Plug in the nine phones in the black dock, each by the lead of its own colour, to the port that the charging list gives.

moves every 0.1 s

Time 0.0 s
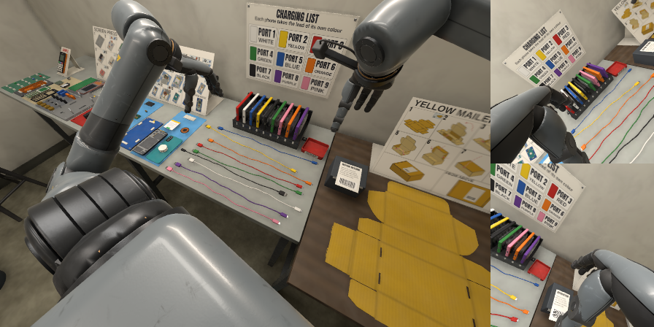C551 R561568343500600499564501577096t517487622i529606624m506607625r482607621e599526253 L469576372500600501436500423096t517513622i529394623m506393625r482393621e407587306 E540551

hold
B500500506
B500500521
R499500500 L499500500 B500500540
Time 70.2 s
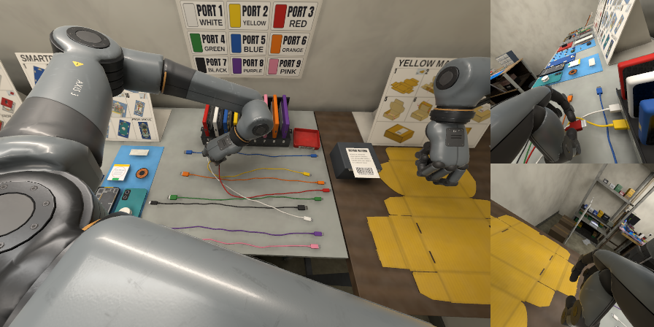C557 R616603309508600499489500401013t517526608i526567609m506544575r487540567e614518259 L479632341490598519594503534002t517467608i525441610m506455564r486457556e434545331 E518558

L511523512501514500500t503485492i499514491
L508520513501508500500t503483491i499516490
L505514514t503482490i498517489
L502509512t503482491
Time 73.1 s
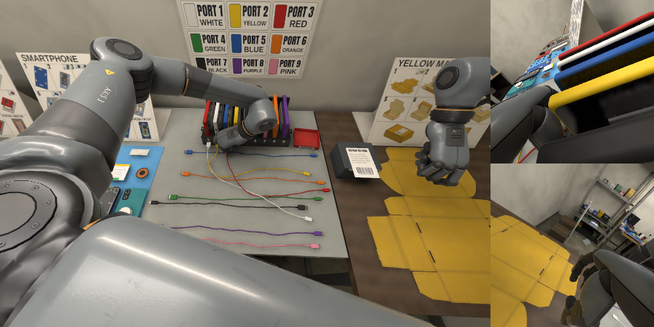C557 R616603310508600499489500401013t517526608i526567609m506544575r487540567e614518259 L483640359491598518598505520002t514466607i525441610m506455563r486457557e443549333 E518558

L500500508
L500500508
L500500507
L500501507
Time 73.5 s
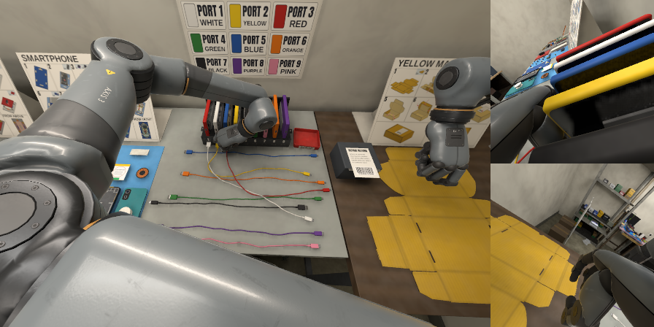C557 R616602310508600499489500401013t517526608i526567609m506544575r487540567e614518259 L483640360491598518598505520001t513466607i525441610m506455564r486457557e444549333 E518558

hold
hold
hold
hold
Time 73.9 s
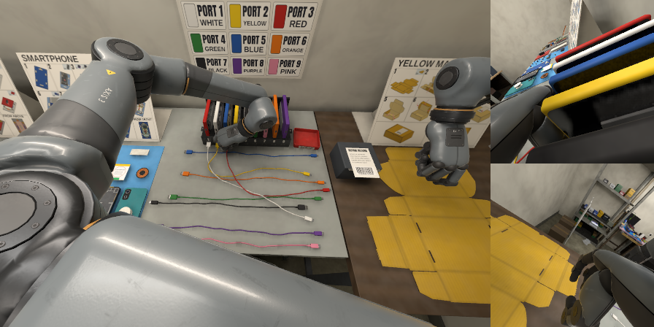C557 R616602310508600499489500401013t517526608i526567609m506544575r487540567e614518259 L483640361491598518598505520001t514466607i525441610m506455564r486457557e444550333 E518558

Lt508482491
hold
hold
hold
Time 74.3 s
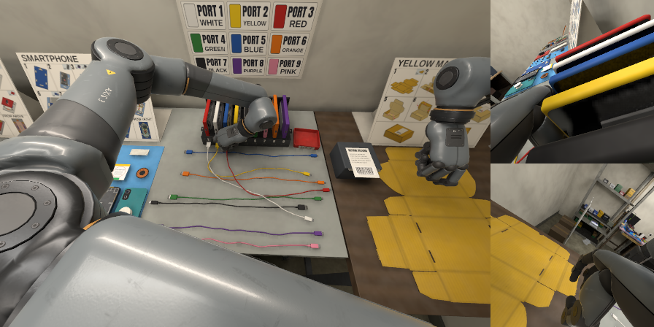C557 R616602310508600499489500401013t517526608i526567609m506544575r487540567e614518259 L483640361491598519598505520001t515466607i525441610m506455564r486457557e444549333 E518558

L500501506
L500501507
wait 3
L500501508
L500501509
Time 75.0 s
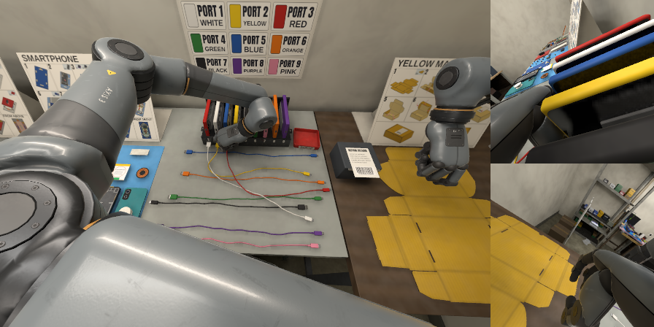C557 R616602310508600500489501401013t517526608i526567609m506544575r487540567e614518260 L483640361491598518598505520001t515466607i525441610m506455564r486457557e444550333 E518558

Lt505482491
hold
hold
L500500505t503491496i499510495
L500500501t501500500i500501500
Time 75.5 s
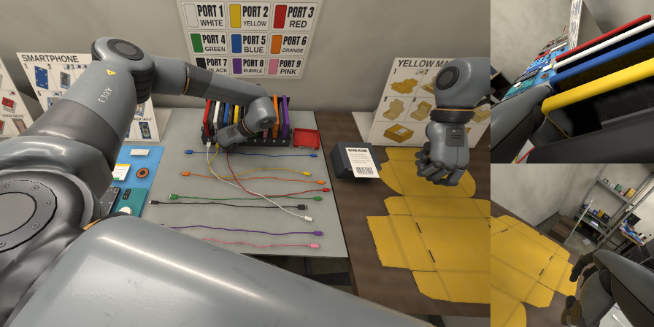C557 R616602310508600499489500401013t517526608i526567609m506544575r487540567e614518259 L483640361491598519598505520001t515466607i525441610m506455564r486457557e444550333 E518558

L500500500t500501500i500499500
Lt500502500i500498500
L500500501499500500500t500503500i500497500
Lt500504500i500496500
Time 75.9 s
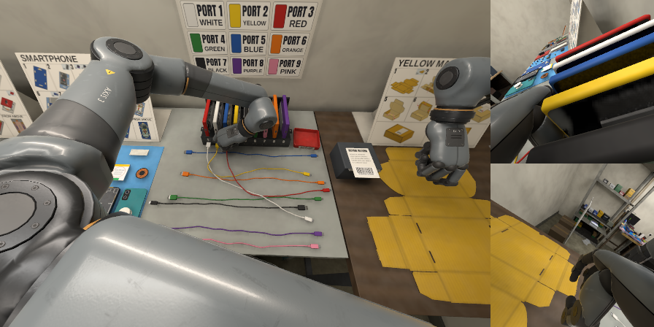C557 R616603310508600499489500401013t517526608i526567609m506544575r487540567e614518259 L483640360491598518598505520004t514468607i525439610m506455564r486457557e444549333 E518558

Lt500505500i501495500
Lt500505500i500495500
hold
Lt501503500
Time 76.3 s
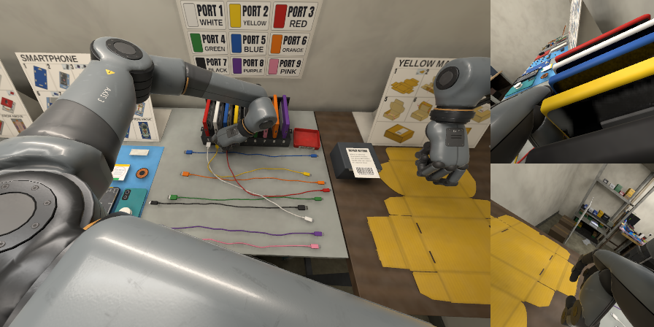C557 R616603310508600499489500401013t517526608i526567609m506544575r487540567e614518259 L483640360491598518598505520011t514472607i526434610m506455564r486457557e444549333 E518558

Lt504502501i500501499m500501511r500502510
Lt504498500i500505498m500501510r500502509
L500500500500500500500t503494499i499508497m500500505r500501504
L500500500t503491497i499509496m500500497r500500497
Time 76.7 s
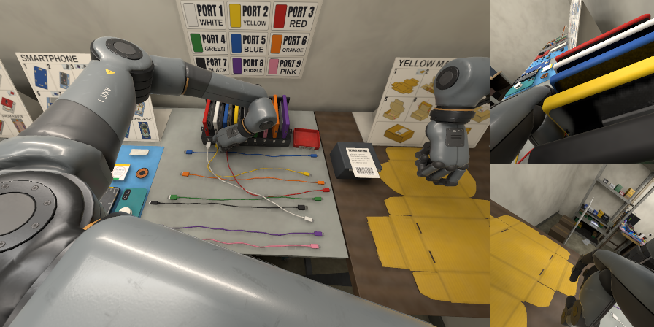C557 R616603310508600499489500401013t517526608i526567609m506544575r487540567e614518259 L483640360492598518598505519004t516469606i525440607m506456572r487459564e443549333 E518558

L499501493501503499500t502501501i500498501m500500502r500500502
L499502487501505499500t501505502m500500504
Lr500500504
L500500497i500498501
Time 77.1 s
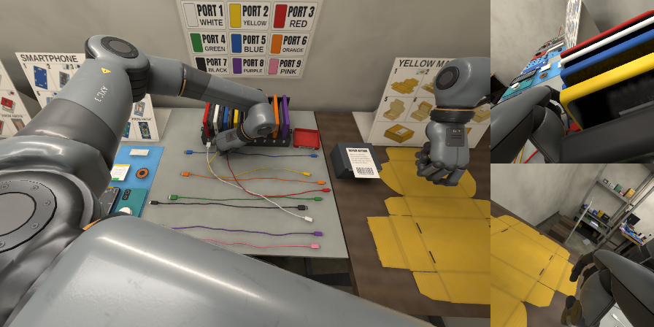C557 R616602310508600499489500401013t517526608i526567609m506544575r487540567e615518259 L483640357493598520599504515009t517472608i525436608m506456575r487460566e442549332 E518558

Lt500501500
L500499500t500499500
L500495497
L499489492
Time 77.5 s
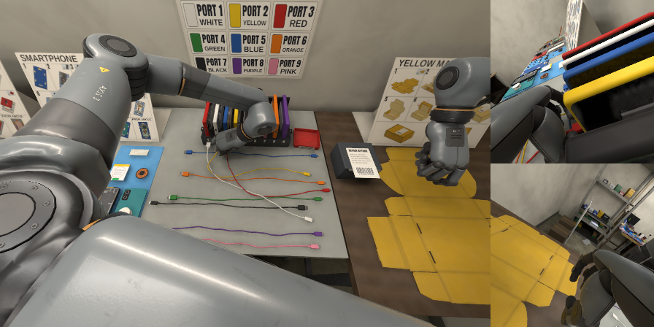C557 R616603309508600499489500401013t517526608i526567609m506544575r487540567e614518258 L483639356493598520599504515009t517471608i525436609m506456575r487460567e442548332 E518558

L497482484500497500500
L493476477500492499500
L488473474499485499500
L482471474499479499500
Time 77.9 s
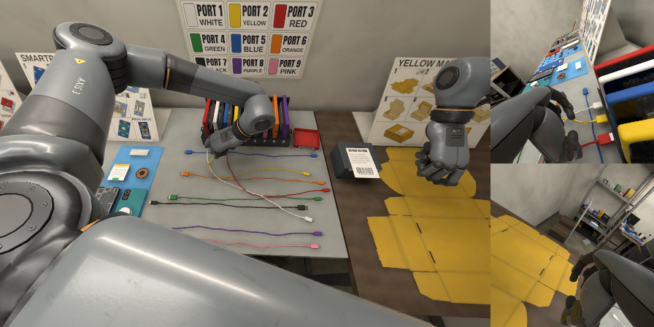C557 R616603310508600499489500401013t517526608i526567609m506544575r487540567e614518259 L479628346492598518595502530008t517471608i525436609m506456575r487460567e435543331 E518558

L476471478499476498500e470482490
L472472482499475498500e467478487
L468474485498475498500e463482483
L465476488498475498500e461485479
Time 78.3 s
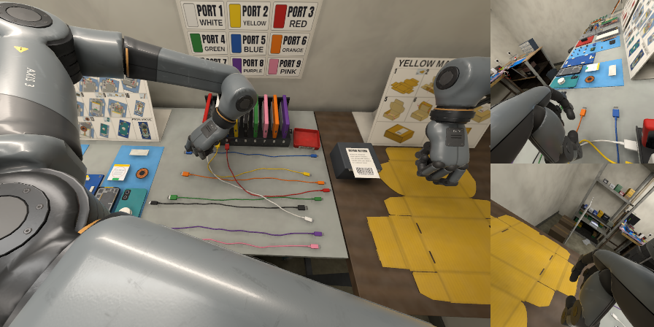C557 R616603310508600499489500401013t517526608i526567609m506544575r487540567e614518259 L466616338489598514578500562008t517471608i525436609m506456575r487460567e421536325 E518558

L462479489498474498500
L461482490498474498500
L459485490499475498500
L458489490499475498500
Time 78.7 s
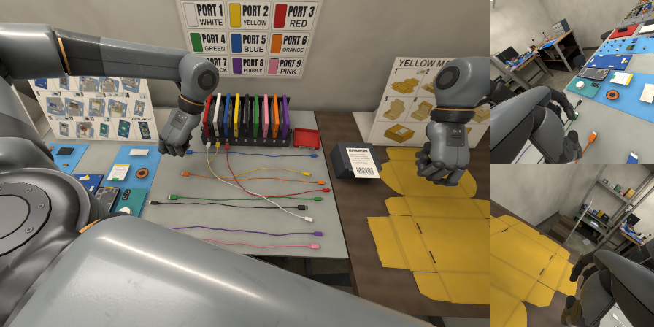C557 R616602309508600499489500401013t517526608i526567609m506544575r487540567e614518258 L449609334489599508549498587008t517471608i525436609m506456575r487460567e404531313 E518558

L457493490499475498500
L457496490498475498500
L458498488498475498500
L458500486499476498500
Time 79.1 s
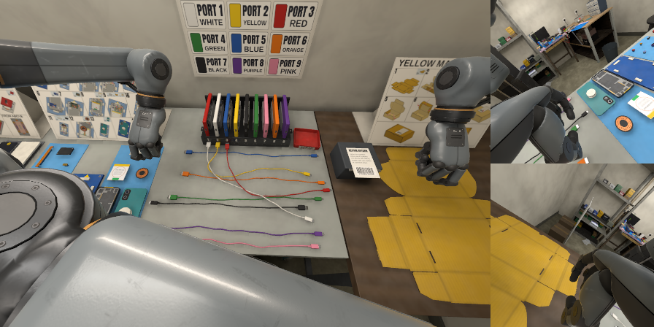C557 R616602309508600499489500401013t517526608i526567609m506544575r487540567e615518258 L431607329490600502513499599008t517471608i525436609m506456575r487460567e391528296 E518558

L460501482499480499500
L464502480499485499500
L472502480500491499500
L480501482
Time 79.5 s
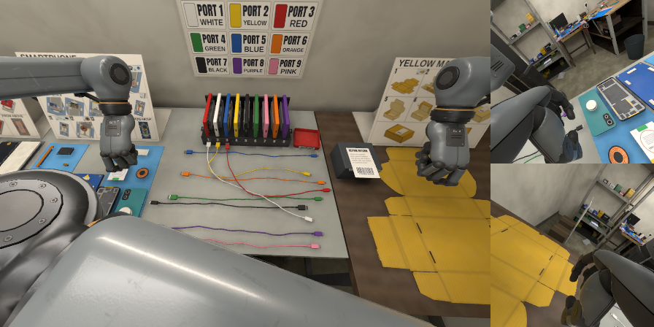C557 R616602310508600499489500401013t517526608i526567609m506544575r487540567e615518259 L417608320492600500494499600008t517471608i525436609m506456575r487460567e385525280 E518558

L488501486
L494500491
L498500496
hold
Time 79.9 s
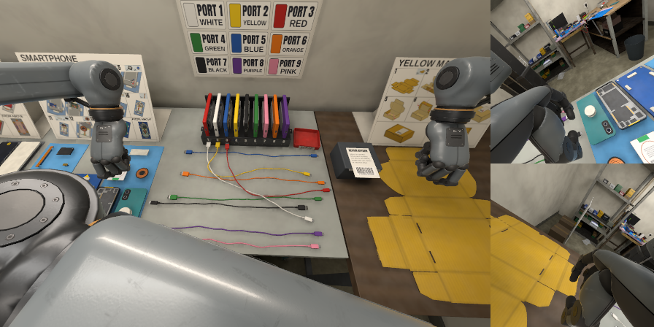C557 R616602310508600499489500401013t517526608i526567609m506544575r487540567e614518259 L414608317492600500494500600008t517471608i525436609m506456575r487460567e384524275 E518558

hold
L502496501
L505492502
L514493507500502501500
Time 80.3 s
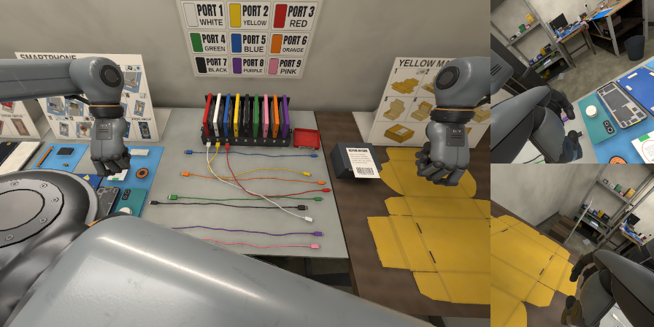C557 R616602310508600499489500401013t517526608i526567609m506544575r487540567e615518259 L416606318491600500495500600008t517471608i525436609m506456575r487460567e384524275 E518558

L523496512500505501500
L530502515501512502500
L532508516502518503500
L533510516502522503500
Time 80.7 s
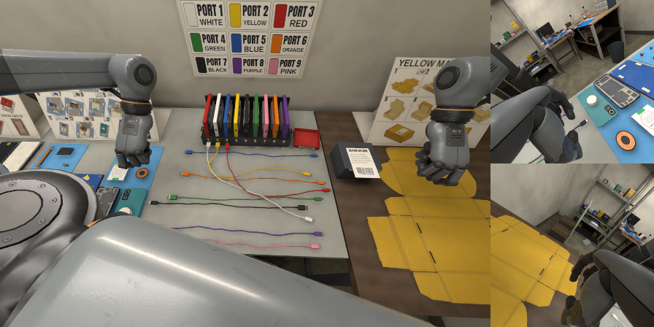C557 R616602309509600499489500401013t517526608i526567609m506544575r487540567e614518258 L428608324488599504515498599008t517471608i525436609m506456575r487460567e387527287 E518558

L533511516502523503500
L532512515502523503500
L532513515502523503500e525507538
L532514515503524503500
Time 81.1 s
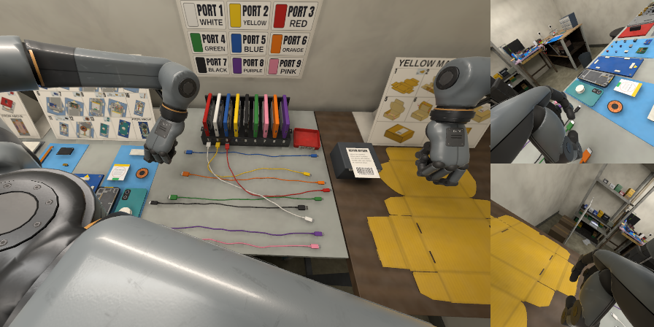C557 R616602309509600499489500401013t517526608i526567609m506544575r487540567e615518259 L443613332486598511549497587008t517471608i525436609m506456575r487460567e396531305 E518558

L531514515503524503500
L531514515502524503500
L531513515502523502500
L531514515503523502500
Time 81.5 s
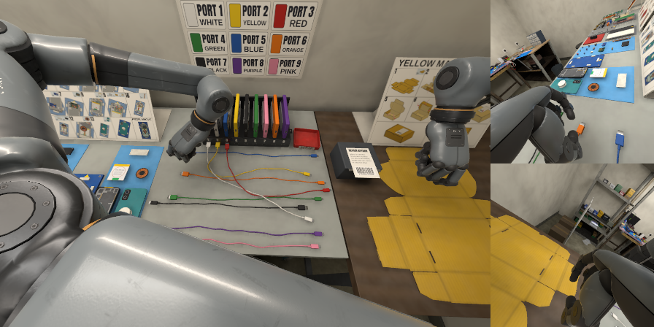C557 R616603309509600499489500401013t517526608i526567609m506544575r487540567e614518259 L456619338487597518576498565008t517471608i525436609m506456575r487460567e409535318 E518558

L531515515503524503500
L530515515503524503500
L529515515502523503500
L529517514502523503500
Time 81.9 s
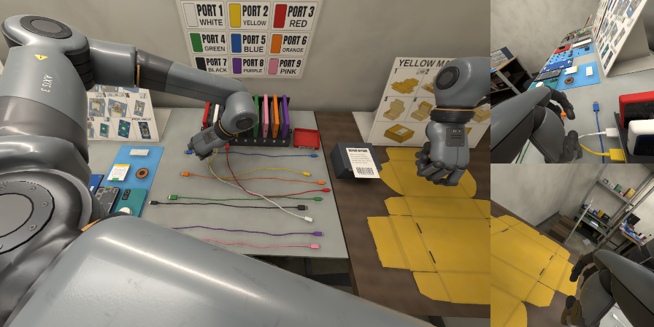C557 R616603309509600499489500401013t517526608i526567609m506544575r487540567e614518259 L469626345490596525594500534008t517471608i525436609m506456575r487460567e423540327 E518558

L528519514503523503500e533506512
L526520514503519502500
L524521512502513501500
L518522508501507500500
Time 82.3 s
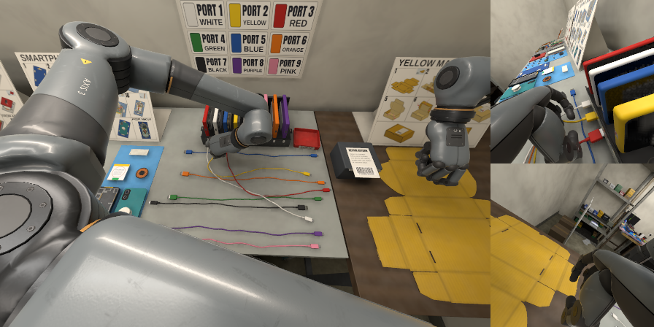C557 R616602310508600499489500401013t517526608i526567609m506544575r487540567e614518259 L480634351494595530599503511008t517471608i525436609m506456575r487460567e437543331 E518558

L511520505500503500500
L505515503
L501509501
L499504500
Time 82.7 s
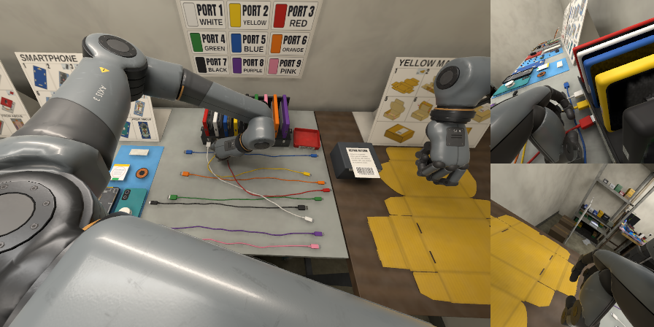C557 R616602309508600499489500401013t517526608i526567609m506544575r487540567e614518258 L483641352495595530600503508008t517471608i525436609m506456575r487460567e441548332 E518558

L500501499
hold
hold
L500501501
L500503502t500498500i500503500
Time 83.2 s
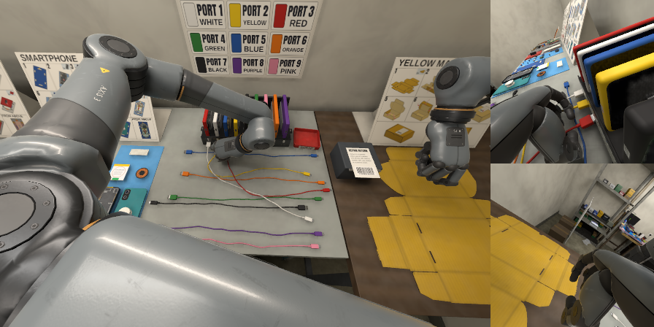C557 R616602309508600499489500401013t517526608i526567609m506544575r487540567e614518259 L483641352495595530600503509008t517471608i525436609m506456575r487460567e441548332 E518558

Lt500496500i500505500
hold
Li500505500
Lt500498500i500505500
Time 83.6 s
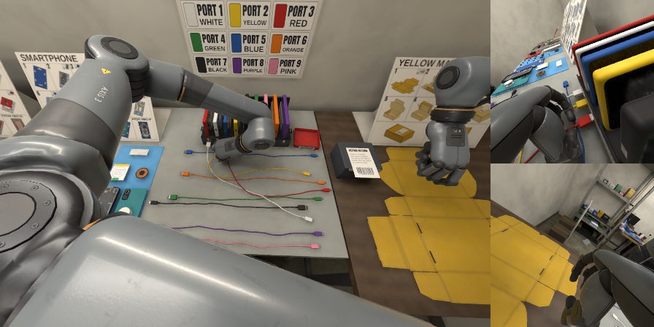C557 R616602309508600499489500401013t517526608i526567609m506544575r487540567e614518259 L483642352495595530600503509002t517468608i525441609m506456575r487460567e442549332 E518558

Lt500498500i500505500
Lt500497500i500505500
Lt500496500i500505500
Lt500496500
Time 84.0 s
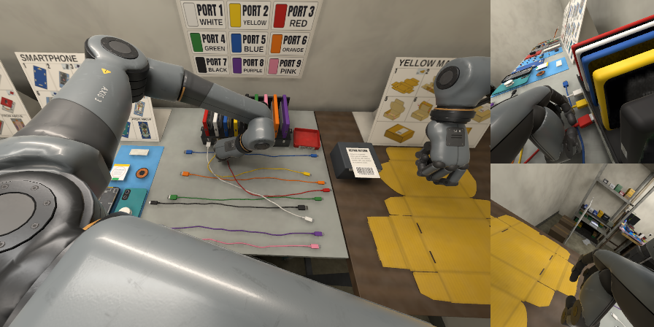C557 R616602309508600499489500401013t517526608i526567609m506544575r487540567e614518259 L483642353495595530600503508000t517464608i524448609m506456575r487460567e442549332 E518558

Lt500496500i500505499
Lt500495499i500505498
L500500502t500495499
L501500504t501496498i500503498
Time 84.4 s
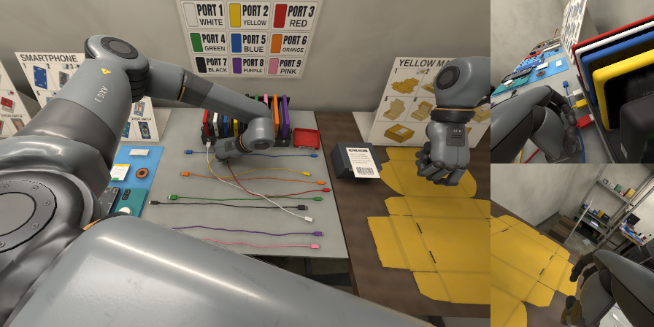C557 R616602310508600499489500401013t517526608i526567609m506544575r487540567e614518259 L483642353495595530600503509000t517463609i524449610m506456575r487460567e442549332 E518558

L501500506t501493496i499506496m500500497r500500497
L500500507t502491495i500509494
L500500508m500500497r500500497
L500500510m500500497r500500497
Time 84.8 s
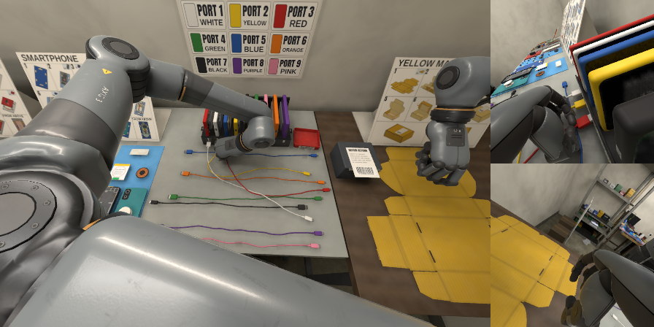C557 R616602310508600499489500401013t517526608i526567609m506544575r487540567e614518259 L483642354495595530600503509000t517462608i524450609m506456572r487459564e442549333 E518558

L501500512m500500497r500500497
L501500513m500500497r500500497
L501500512m500500497r500500497
Lm500500497
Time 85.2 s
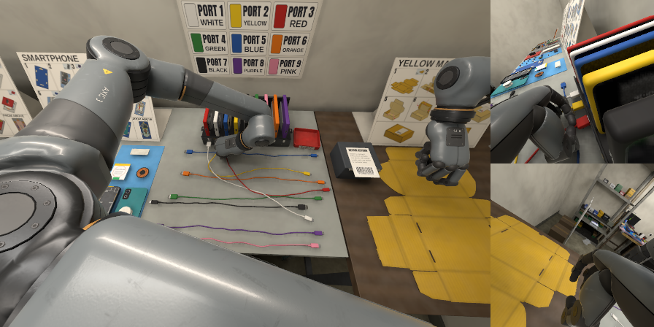C557 R616602310509600500489501401013t517526608i526567609m506544575r487540567e615518259 L483642356495595530600503509000t517462608i524450609m506456569r487459560e442549333 E518558

L501500509501501499500m500500497r500499497
Lm500500497
hold
Lm500499499r500499499
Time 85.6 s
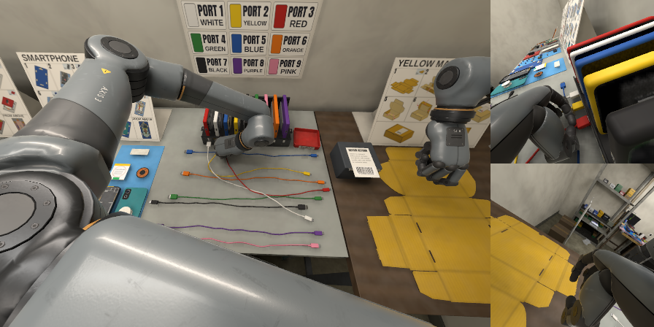C557 R616602310509600500489501401013t517526608i526567609m506544575r487540567e615518259 L483642356495595530600502508000t517462608i524450609m506456564r487458557e442549333 E518558

L501500504500500500500t502496497i500503497m500500502r500500502
L499500500t501504499i501493499m500500506r500501505
L499500500t500509500i501487500m500500509r500503507
L500500499t501501501i501496501m500501507r500502507
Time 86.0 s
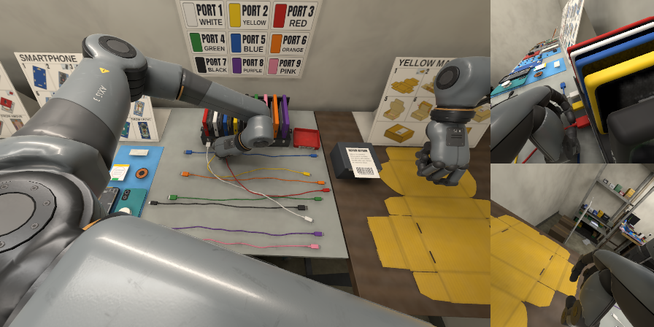C557 R616602309508600499489500401013t517526608i526567609m506544575r487540567e614518258 L483642354495595530600502508002t517467607i525441608m506456572r487460563e441548332 E518558

L500497497t500504500i501494501m500500505r500500505
L500494495t500505500i501492501
L499490491500499500500i501493500
L498487486500497500500i500497500
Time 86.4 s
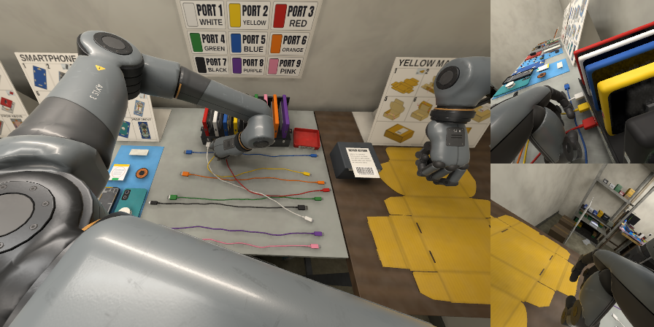C557 R616602309508600499489500401013t517526608i526567609m506544575r487540567e614518259 L482638351495595530600502509010t517471608i526434609m506456575r487460567e440547332 E518558

L497485483499492500500
L497485481499486499500
L496487479499480499500
L494489479499478500500
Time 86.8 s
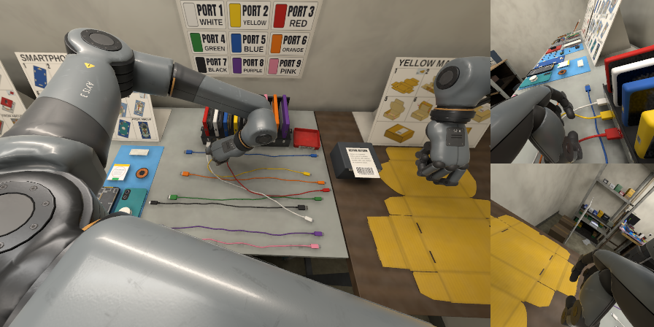C557 R616602310508600499489500401013t517526608i526567609m506544575r487540567e614518259 L481632343490596527595501532010t517472608i526435609m506456575r487460567e437546332 E518558

Re500500501 L490491480499477499500e493494498
Re500500501 L488493480499477499500e490491497
L486494480499477499500e485495496
L484496481499477499500e479500494
